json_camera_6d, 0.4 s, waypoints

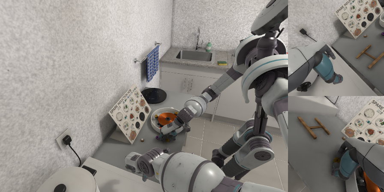R 170 326 1148, 4 83 55, -100 2 3, 10, tips 24 36 134, 27 78 136, 9 54 93. L -35 379 778, 4 83 56, 77 33 -54, 50, tips 21 -10 153, 21 -106 155, 8 -54 93. Base. Camera 1702, -4 -83 -56
{"right": {"position": [0.170, 0.326, 1.148], "rotation": [-0.014, 0.555, -0.832, -0.999, 0.023, 0.032], "gripper": 0.010, "thumb": [0.024, 0.036, 0.134], "index": [0.027, 0.078, 0.136], "middle": [0.009, 0.054, 0.093]}, "left": {"position": [-0.035, 0.379, 0.778], "rotation": [0.632, -0.453, 0.628, 0.774, 0.332, -0.540], "gripper": 0.050, "thumb": [0.021, -0.010, 0.153], "index": [0.021, -0.106, 0.155], "middle": [0.008, -0.054, 0.093]}, "base": [0.000, 0.000, 0.000]}

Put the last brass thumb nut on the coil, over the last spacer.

{"right": {"position": [0.170, 0.326, 1.148], "rotation": [-0.027, 0.554, -0.832, -0.999, 0.016, 0.044], "gripper": 0.006, "thumb": [0.025, 0.038, 0.131], "index": [0.027, 0.074, 0.134], "middle": [0.009, 0.053, 0.088]}, "left": {"position": [-0.036, 0.379, 0.778], "rotation": [0.638, -0.453, 0.623, 0.769, 0.331, -0.547], "gripper": 0.049, "thumb": [0.021, -0.010, 0.153], "index": [0.021, -0.106, 0.155], "middle": [0.008, -0.054, 0.092]}, "base": [-0.001, 0.000, 0.000]}
